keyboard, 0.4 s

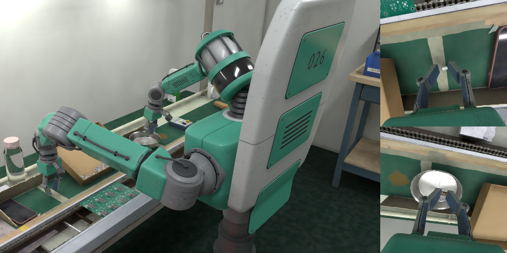R -142 820 1690, -15 98 11, -62 0 -79, 13. L -470 878 1275, 0 100 0, -52 0 -85, 22. Base. Camera 908, 2 42 91, 100 -6 0

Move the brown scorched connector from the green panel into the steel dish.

R> a12 f47 w23 x4
